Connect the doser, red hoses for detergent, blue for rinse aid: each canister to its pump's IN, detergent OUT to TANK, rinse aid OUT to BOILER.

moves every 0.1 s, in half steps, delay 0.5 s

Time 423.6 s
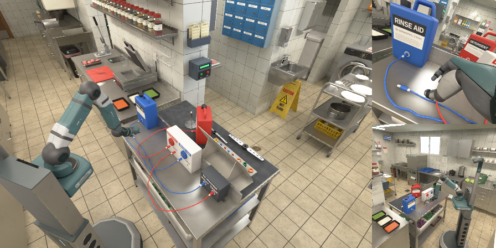C539 R405757536483589542583490555017t515524624i515569625m506543574e382628475

hold
hold
hold
R496518509500498500500
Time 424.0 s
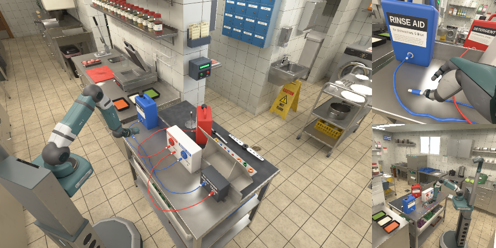C539 R401763544476583550588497548017t515524624i515569625m506543574e381636482

R492536519
R489548524500496500500
R489548524500496500500
R488544521500496500500
R489538516500496500500
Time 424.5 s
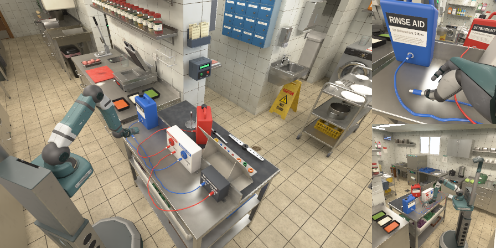C539 R401763544475583550588497547017t515524624i515569625m506543574e381636482

R491528513
R492520512
R494512505500498500500
hold
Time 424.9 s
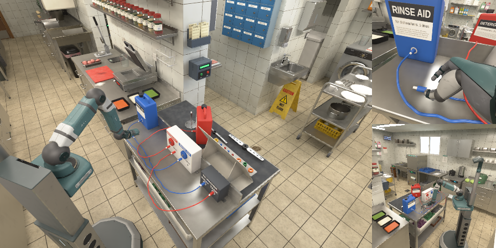C539 R399772548474583550587498549017t515524624i515569625m506543574e381645487

Rt499499501
hold
hold
hold
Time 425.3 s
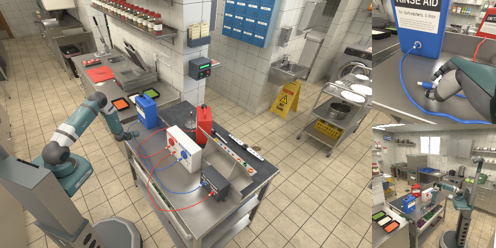C539 R397778551473583549586498551017t515524624i515569625m506543574e380651490

R503504499t499504500i500496500
hold
Ri500496500
Rt499505500i500496500
Ri500496500
Rt498505500i500496500
Rt498505500i500496500
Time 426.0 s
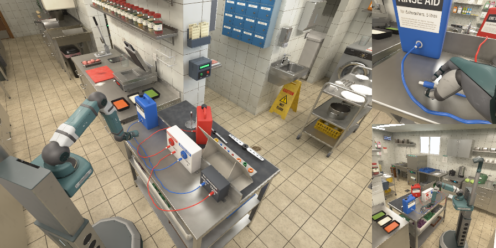C539 R396778552473583549586498552015t516526624i515569625m506543574e380651490

Rt498505499i500496500
Rt498506499i500495500
Ri500496499
Rt499513496i502488496m500500498
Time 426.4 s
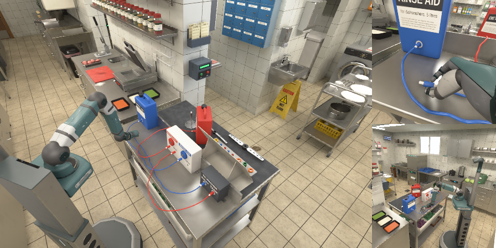C539 R396778552473583549586498552009t517529625i515564625m506543574e380651490

Rt500521492i503481492m500500497
Rt500523491i504480491
Rt500523491i504479491m500500497
Rm500500497
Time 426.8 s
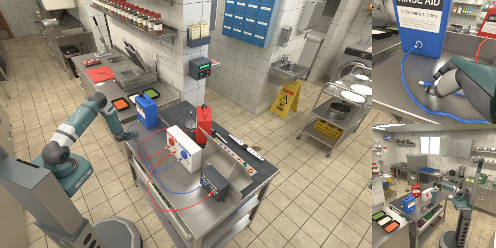C539 R396778552473583549586498552005t517532625i515561626m506543574e380652490

Rm500500497
Rm500500497
R501498498
R498474492499502502500m500500497
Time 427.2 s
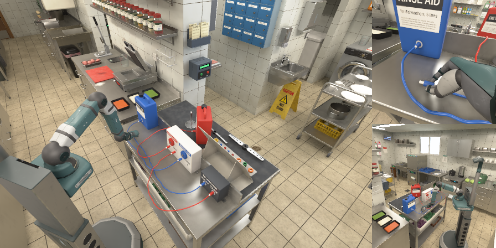C539 R396778552473583549586498552002t518534624i516559625m506544572e380652490

R494448481495502507500t501519493i501482493m500500497
R485430458488506511500t502512496i500488496m500500497
R479430439484510516500t502511497i500489497m500501497
R485434427483514518500i501489496
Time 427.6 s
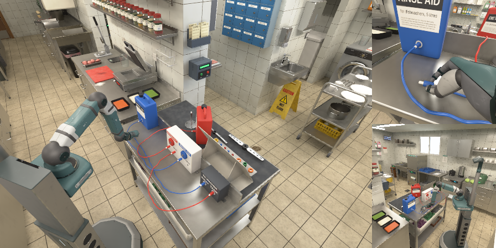C539 R396778552473583549586498552002t518534624i518559625m506544568e380652490

R495442419484516516500t502513496i502487495
R508446414488518514500t502516494i502485494
R519450412492522512500t502519493i502483493
R534456412493524510500t502521493i502482493
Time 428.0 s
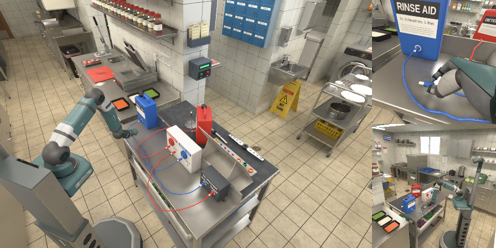C539 R395770547470584546587503550002t516534624i517559625m506544565e378641486

R546462415493528510500t503523492i504480492
R557470418494530508500
R566476422497530508500
R569480424498532506500i501479491
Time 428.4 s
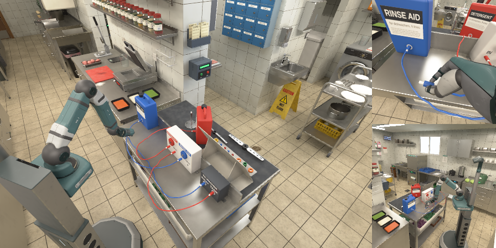C539 R393757531466584542590517539003t517534625i516559625m506545563e377624475

R572480423498532506500
R570480422498532506500
R572480421498532506500
R575482423499534504500
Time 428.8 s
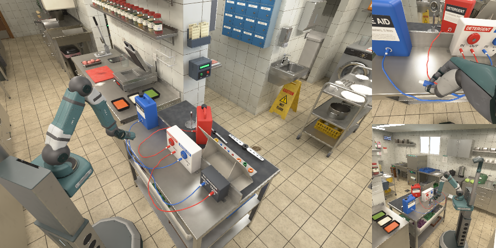C539 R402749513468583545595525520002t518535625i518559625m506545563e379614462

R577488427500534507500
R579494431500536507500
R582502437502536508500
R584508441502536508500t499521491
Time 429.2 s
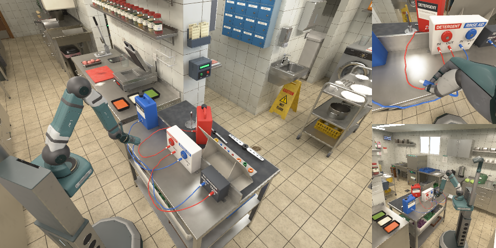C539 R416744498476583551595530498002t519535625i516559625m506545563e383610452

R585512444503536509500
R586512442503536509500
R587512441503536509500
R588512442504536508500
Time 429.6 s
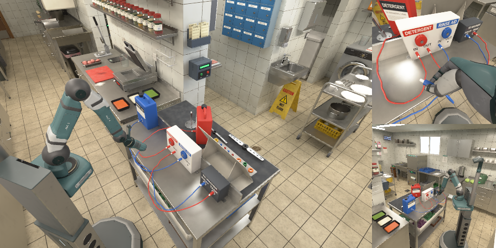C539 R431742484485581556590534474002t520535625i516559625m506545563e387607442

R588512442504536508500t498520492
R587514443504534508500
R588518446504532508500
R587532458504530508500
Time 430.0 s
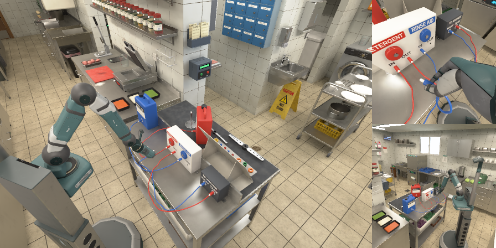C539 R448744473494579561578541453002t520535624i516559625m506545563e395611438

R584546473505526506500
R576558489505522506500
R567560502507518505500t497520492i504478491
R556554510505514503500
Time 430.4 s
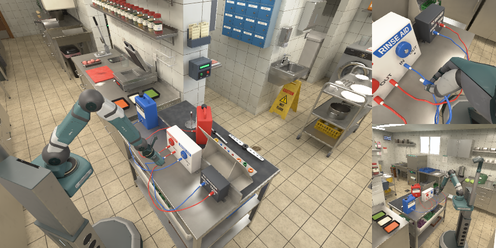C539 R466746462505577564561548437002t520535624i516559625m506545563e403616433

R550542512503510502500
R540528516
R530516516
R516506511501500498500
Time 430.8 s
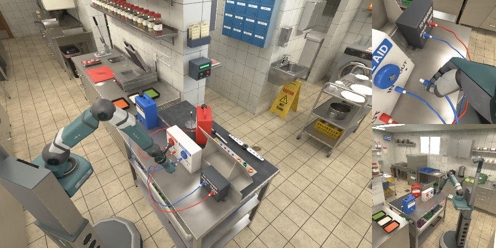C539 R484755457513575565545554429002t520535624i516559625m506545563e415627431

hold
Rt497517494i503481492
R500498500t496510497i502487496
Rt496508497i501489496
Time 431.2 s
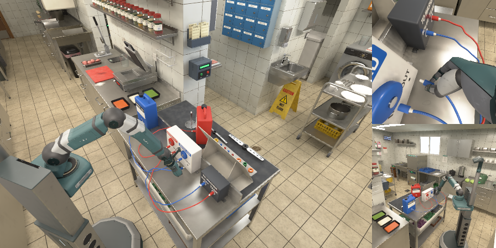C539 R495764459516574566538557427002t519535624i516559625m506545563e422639433

Rt497509497
hold
Rt499511497i502490497
hold
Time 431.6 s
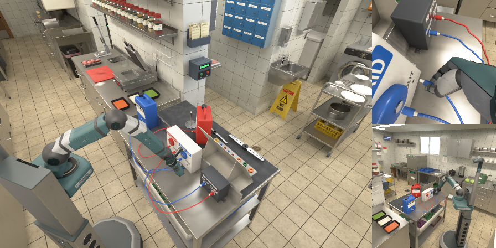C539 R497765461516573566538557427002t519535624i516559625m506545563e423641434

R505500503496494502500
R512498508493486503500
R513498509493484503500
R510498507493486503500
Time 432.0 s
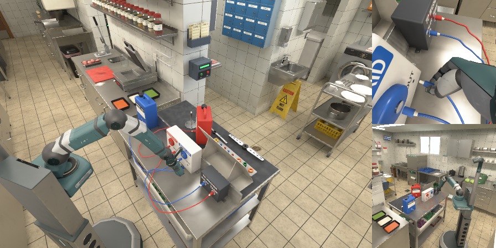C539 R497765461517573566538557427003t516533624i516559625m506545563e423641434

R505498503496492502500
R503498502
hold
hold
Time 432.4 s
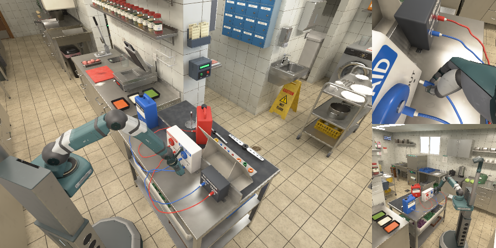C539 R498765461513575565541556428003t516534625i516559625m506545563e423642434

hold
R503502502t500510497
R505502506500498500500
R507502507
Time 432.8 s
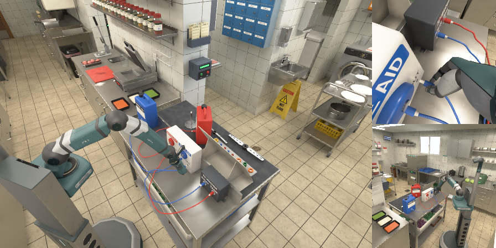C539 R499765462507577564545554429003t516534625i516559625m506545563e423643434

R510500507
R508500506
R508500506
R509498504
R511498505t502511497i501489496
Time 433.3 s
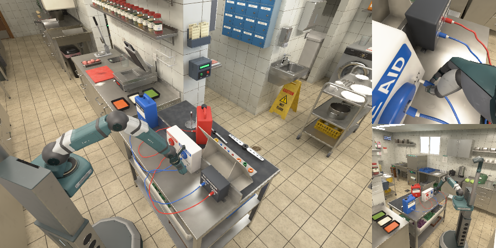C539 R500765463507577564545554429003t517534625i516559625m506545563e424644434

R511498505t504514496i502487495
R512498508t504516495i502485494
R512496508t505518494i503484494
R508498506t505521493i503482493
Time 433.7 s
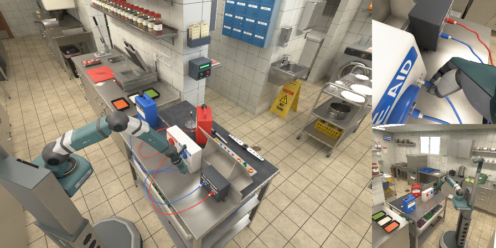C539 R502765464507577564545555430003t515534624i516559625m506545563e424645435

Rt506522492i504480492
hold
R506500502i503480491
R498504499t501514494i498488494
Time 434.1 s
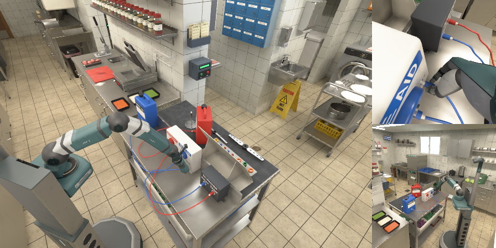C539 R503765465506577564545555430002t514534624i516558625m506545563e424646435

Rt500509497i496495498m500500501
Rt500503499i497500500m500500502
Rt500501500i497501500m500499504
Rm500499510
